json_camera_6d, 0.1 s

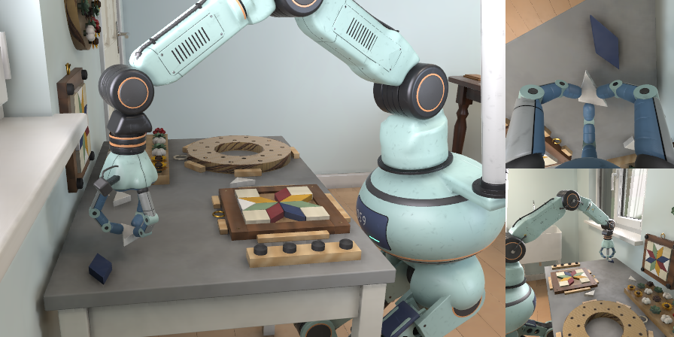R -214 111 907, -4 95 31, -74 -24 63, 24, tips 0 -22 132, 17 9 133, -17 9 133. Base. Camera 443, 1 -95 -32
{"arm": {"position": [-0.214, 0.111, 0.907], "rotation": [-0.676, 0.200, -0.709, -0.735, -0.239, 0.634], "gripper": 0.024, "thumb": [0.000, -0.022, 0.132], "index": [0.017, 0.009, 0.133], "middle": [-0.017, 0.009, 0.133]}, "base": [0.000, 0.000, 0.000]}

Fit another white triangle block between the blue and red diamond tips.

{"arm": {"position": [-0.183, 0.092, 0.916], "rotation": [-0.554, 0.238, -0.798, -0.832, -0.192, 0.520], "gripper": 0.010, "thumb": [0.000, -0.020, 0.131], "index": [0.013, 0.008, 0.130], "middle": [-0.012, 0.007, 0.130]}, "base": [0.000, 0.000, 0.000]}
